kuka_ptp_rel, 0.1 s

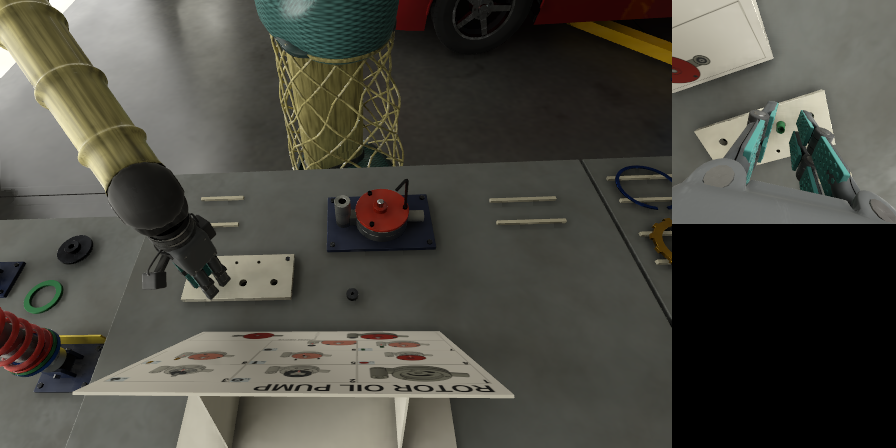R joints 135 59 17 94 -67 -59 74, 705 -588 58, 0 0 -100, -86 -51 0, 28. Torso joints 666. Base. Camera 1091 -475 632, -55 20 -81, 42 91 -6

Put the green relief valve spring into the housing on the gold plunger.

PTP_REL {A1 -0.39, A2 -0.07, A3 -0.11, A4 0.04, A5 -0.07, A6 0.52, A7 0.08}
